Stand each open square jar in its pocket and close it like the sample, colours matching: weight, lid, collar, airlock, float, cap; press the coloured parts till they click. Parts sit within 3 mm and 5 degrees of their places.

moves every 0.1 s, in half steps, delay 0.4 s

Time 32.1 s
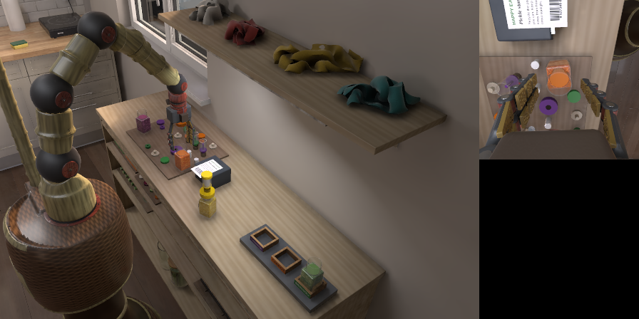C537 R444745599500600499423500437077e398601538

R501520496501500498500
R499512496
R499504497
hold
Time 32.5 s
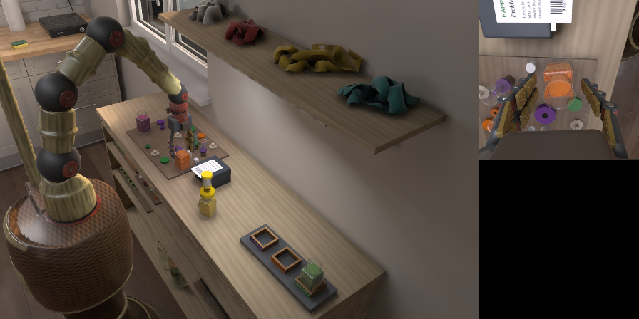C537 R444754599500600500424500435077e402606542

hold
hold
hold
hold
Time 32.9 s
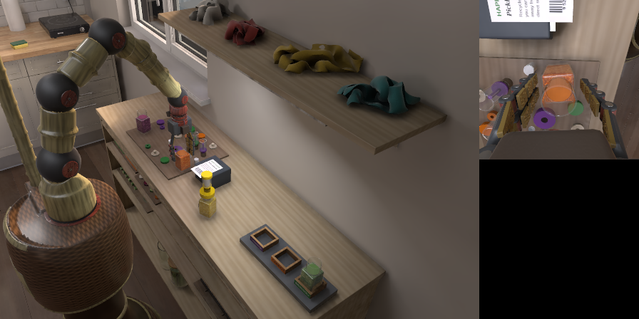C537 R444757599500600500424500435072e403608544

hold
R501482498
R501464498
R501436498500496500500
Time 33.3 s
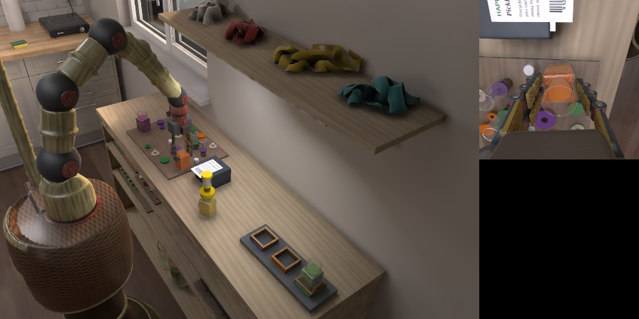C537 R444757599500600500424500435056e403608544

R497418495500492500500
R499410496500490500500
R502412494500488500500
R512422489499488502500
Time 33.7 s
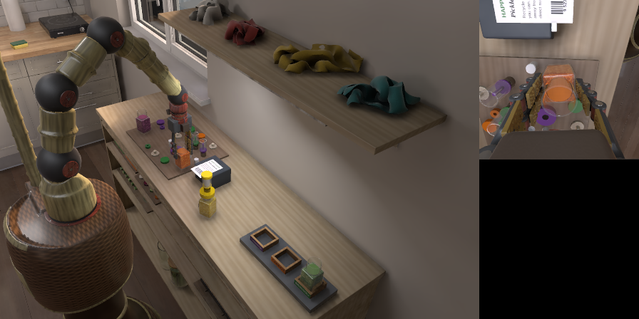C537 R444753599500600500424500435056e402607543

R520432483499488502500
R532446473500488500500
R542460463500488500500
R552474452500486500500
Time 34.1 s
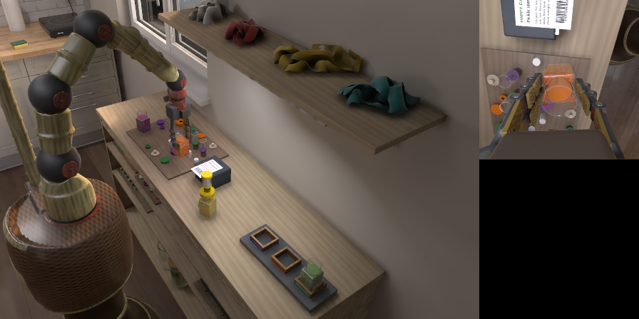C537 R444737599501600500430500429055e396599536

R560488446500482500500
R571496437501478498500
R582500430501476498500
R586500423500474500500
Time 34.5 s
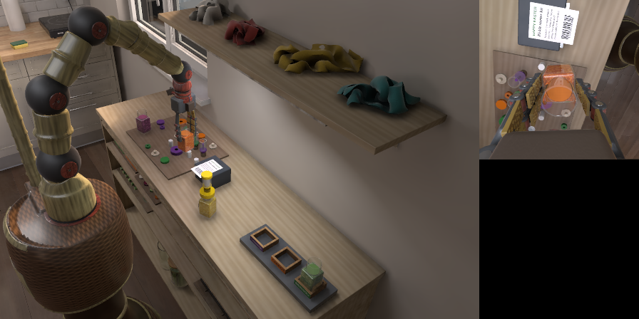C537 R451728593500600500436500423055e395596530

R589500422498472499500
R589500422499470497500
R586500423499468497500
R587500421501468498500
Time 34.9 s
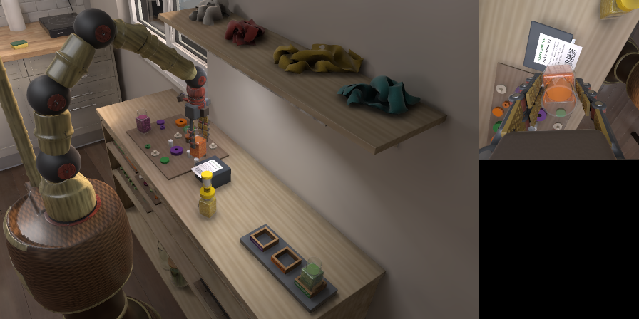C537 R466728581500600500449500414055e401596525

R586500419501468498500
R583500416501468498500
R579500414499468497500
R575500413499468497500
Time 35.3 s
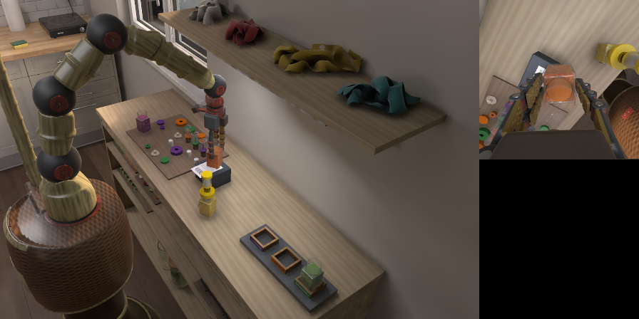C537 R484729565499600500468500405055e409598521

R572500410499468497500
R569500407499468497500
R567500406499468497500
R563500405498468499500
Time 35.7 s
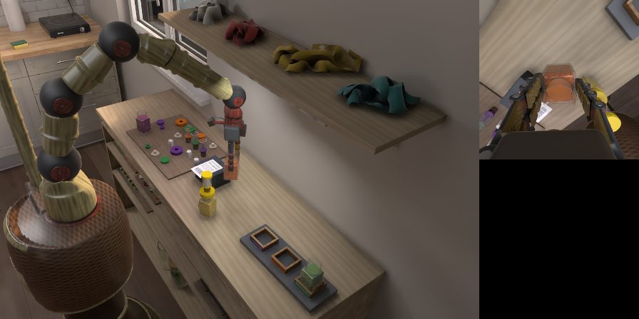C537 R501730549499600500490500400055e419601516

R559500404498468499500
R556500401499470497500
R552500399499472497500
R550498399499472497500
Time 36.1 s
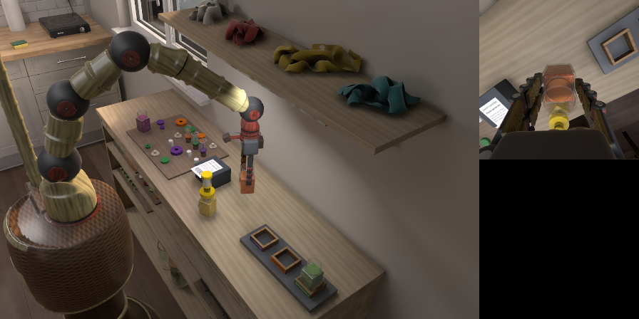C537 R516731530500600500513500401055e427605509

R548500398498474499500
R546500397500474500500
R548500398501476498500
R547498404499480497500
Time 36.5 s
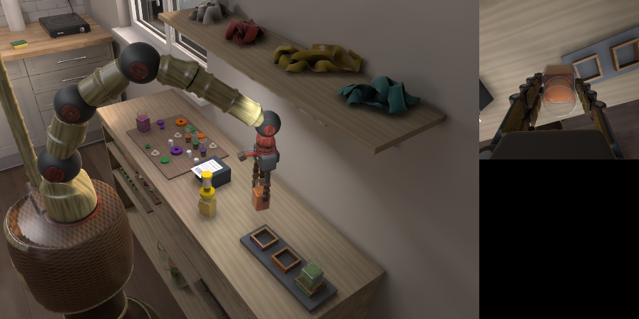C537 R527732509500600500533500406055e435610501

R542500411499482497500
R536506421499484497500
R531512432498488499500
R522524446498490499500
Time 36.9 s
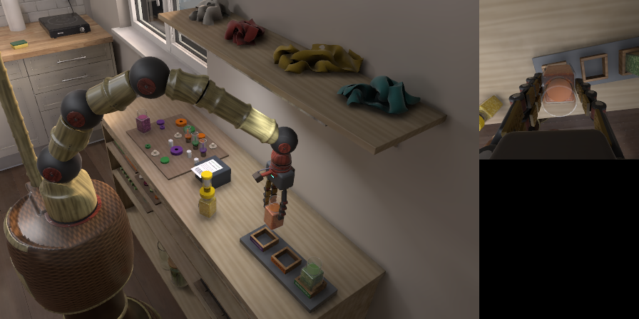C537 R538733488499600501550501413055e443615492

R517530461499492497500
R510534476
R504530489
R499524496
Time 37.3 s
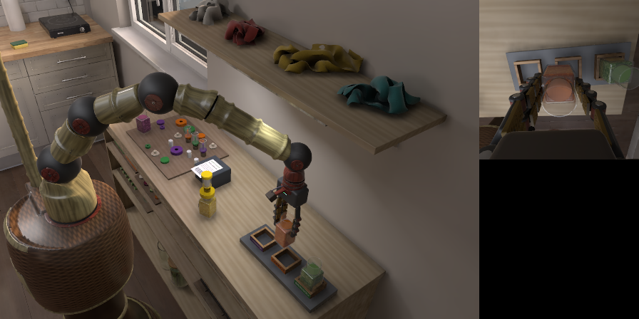C537 R546736473499600500558501419055e449622484

R498512499500500500500
R496502499
hold
hold
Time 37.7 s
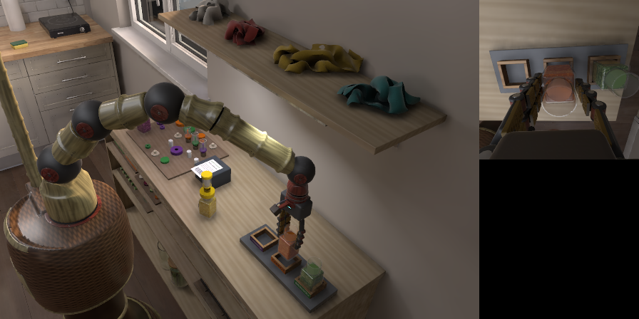C537 R548744468500600500561500420055e453628481

R497494501
hold
hold
R496494501
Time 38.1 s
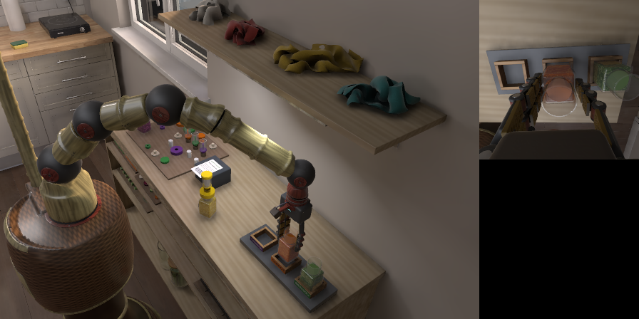C537 R548745468500600500561500420055e454629481

R494492504
hold
hold
hold
hold
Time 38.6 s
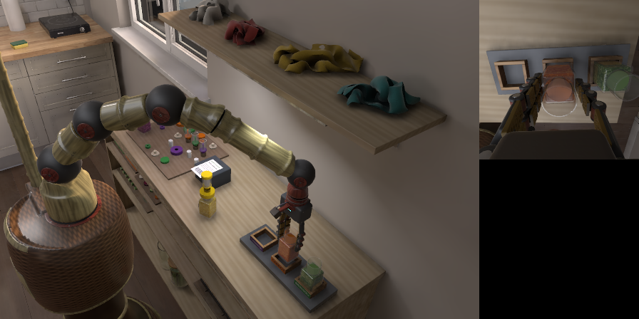C537 R548745468500600500561500420055e454629481

R496496501
R494500498
R492504497
R492506497
R494506500
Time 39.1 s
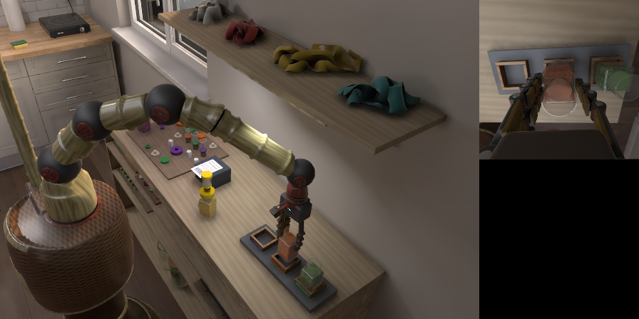C537 R548745468500600500561500420055e454629481

R496506501
R496506501
R496506499
R498506499
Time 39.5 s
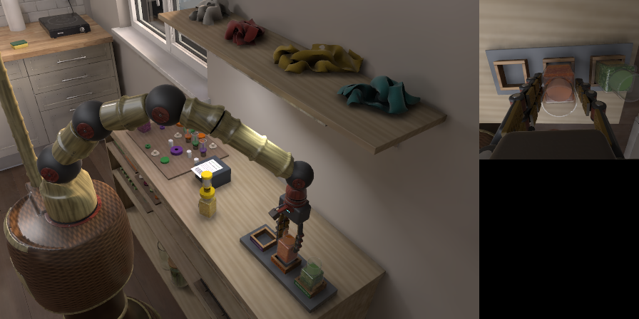C537 R547747468500600500561500420055e454629481

R497506501
R497506501
R496504501
R496506499
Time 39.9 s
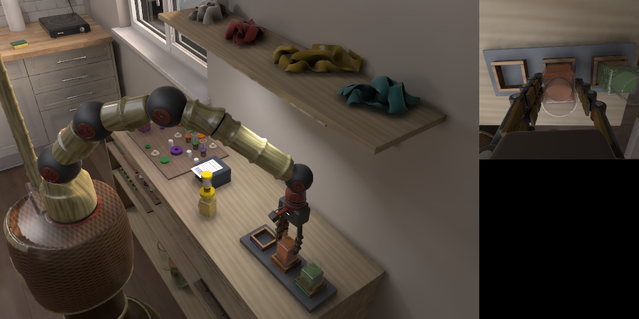C537 R547750468500600500561500420055e454631481

R498506499
R497506501
R497506501
R496506501
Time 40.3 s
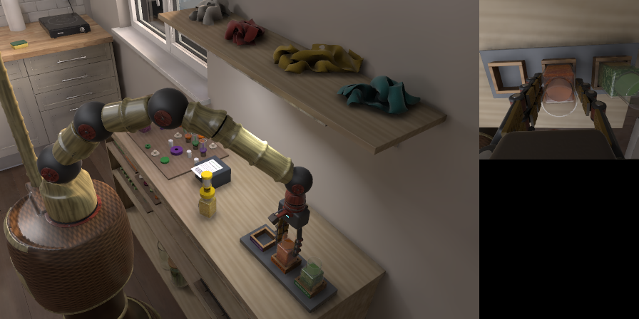C537 R547752468500600500561500420055e455632481

R496506501
R496494501
hold
hold
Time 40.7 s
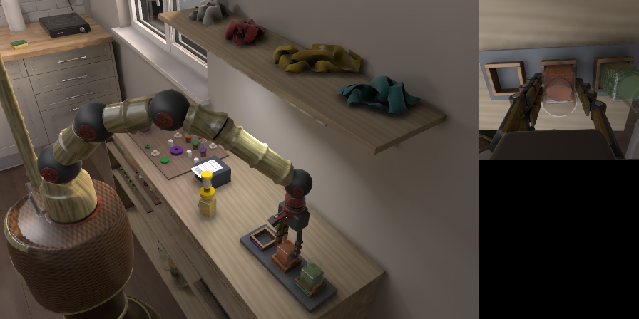C537 R547754468500600500561500420055e456633480

hold
hold
hold
R498496499500500500513
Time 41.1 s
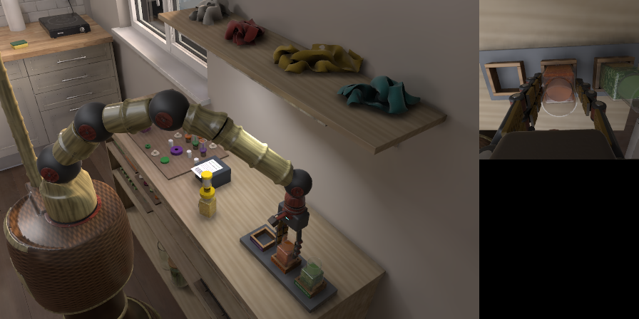C537 R547754468500600500561500420055e456633480

hold
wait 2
R496496501
hold
R496488501
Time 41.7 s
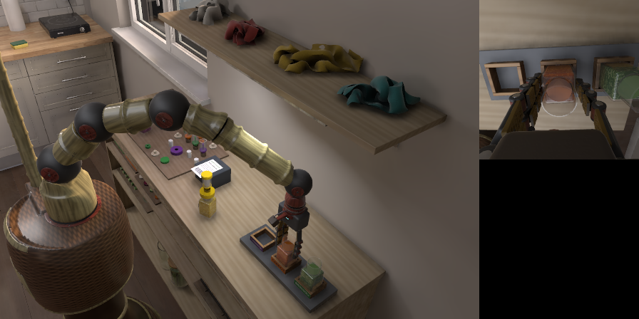C537 R547754468500600500561500420057e456633480

R496472501
R497452501
R497438501
R497436501
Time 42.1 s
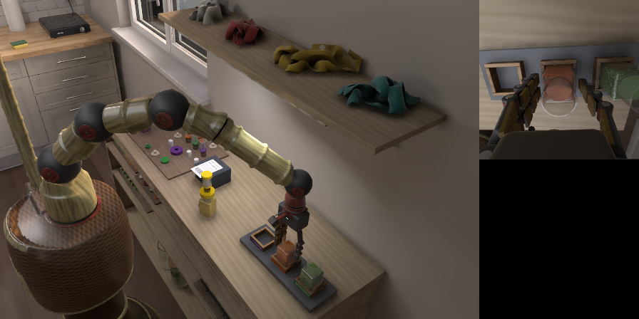C537 R547754468500600500561500420069e456633480

R496446501
R494458504500500500508
R489468513
R479476531
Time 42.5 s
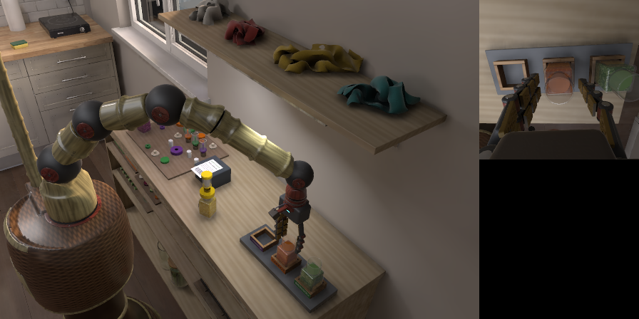C537 R547745468500600500561500420069e454629481

R466484552
R455486574
R443490589500498500500
R440492598
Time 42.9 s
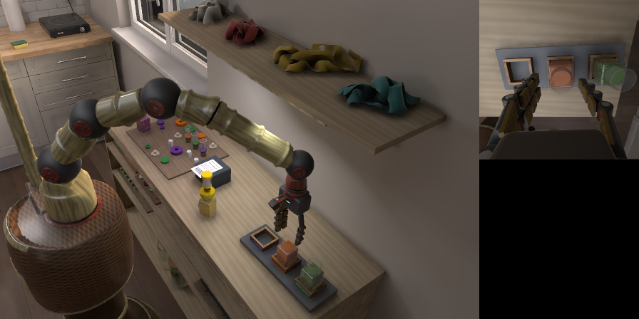C537 R546738470500600500561500420069e451625482

R437496601501496503500
R436498603501496503500
R438498604
R436496603500498500500
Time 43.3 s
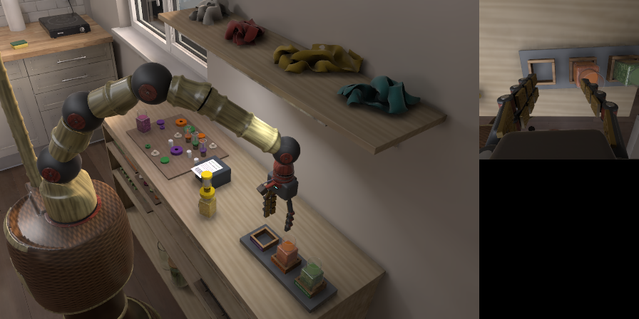C537 R537736485501600500561499421077e445618488

R437496601502496501500
R437496601502496501500
R439496602502496501500
R436498603501496503500
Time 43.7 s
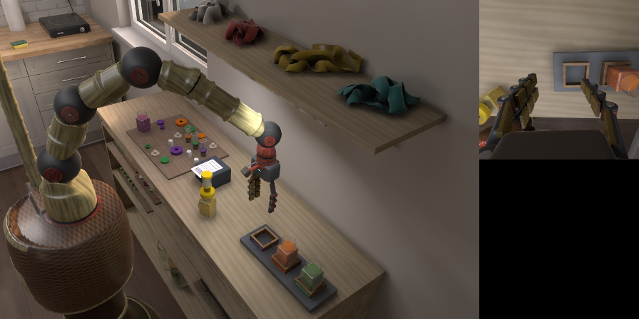C537 R525736506500600499563499422077e437611498

R436498603502496501500
R438498604502496501500
R436496603502494501500
R437498601
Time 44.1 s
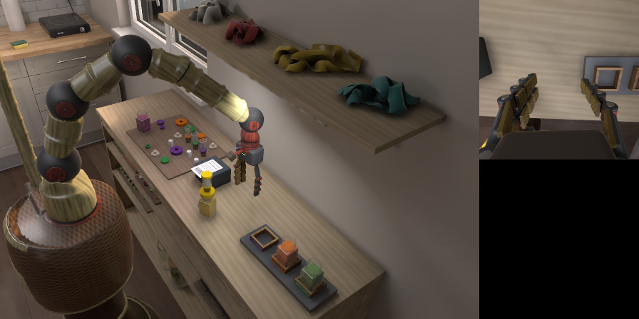C537 R513736527500600499565499424077e429607507

R435498601502496501500
R436498599502496501500
R434496598502494501500
R430498597501494503500
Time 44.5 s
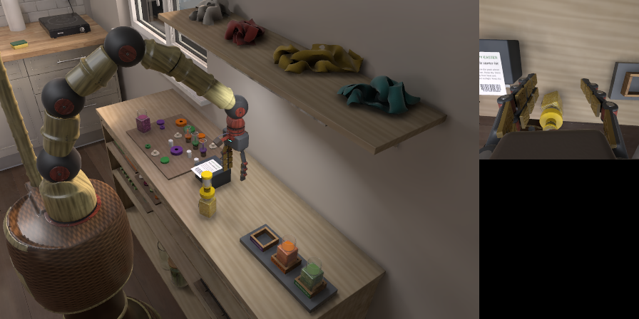C537 R500736548500600499567499426077e422604515

R429498594501494503500
R427498594
R426496591502496501500
R422498588502496501500
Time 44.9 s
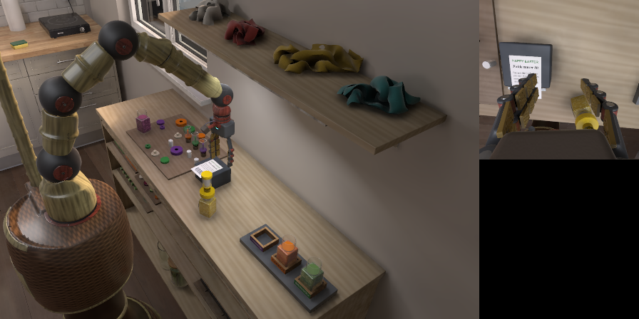C537 R488737568501600499570499428077e416603523

R421498588502494501500
R419498585502494501500
R419496585
R418496582502496501500
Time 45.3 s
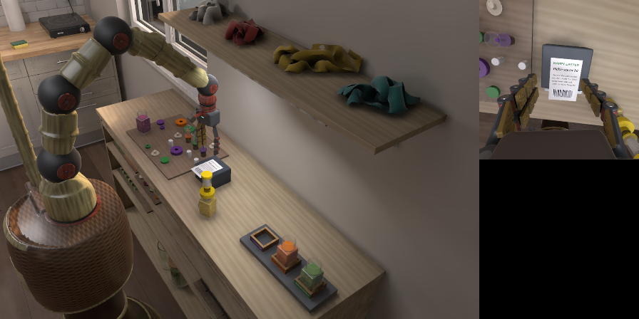C537 R473737587500600499572499430077e410603532

R417498580501496503500
R415498579501494503500
R415498579
R415498579502496501500
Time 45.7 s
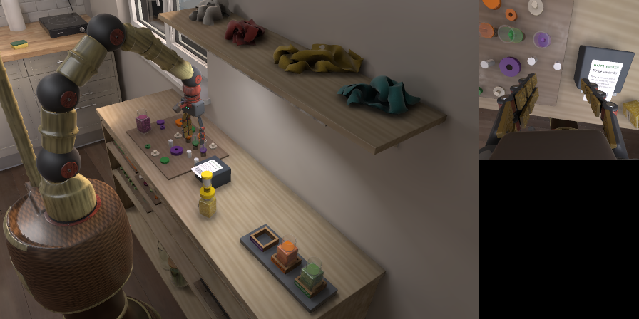C537 R456737605501600499574499433077e404603540

R415498579502496501500
R415496579502496501500
R416496582501496503500
R415498579501496503500
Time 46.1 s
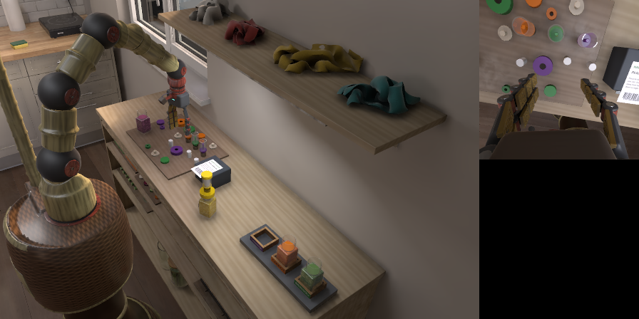C537 R439737622500600499576499435077e397605548

R415498579502496501500
R415496579504496501500
R417496580
R421498575501498503500
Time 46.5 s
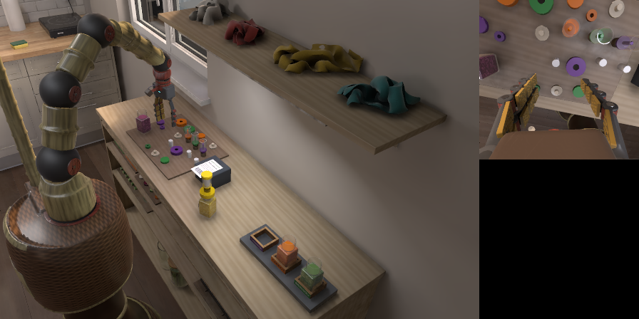C537 R422737639500600499578499437077e390608557

R427498569502498501500
R436496561502498501500
R444496549502498501500
R453496541
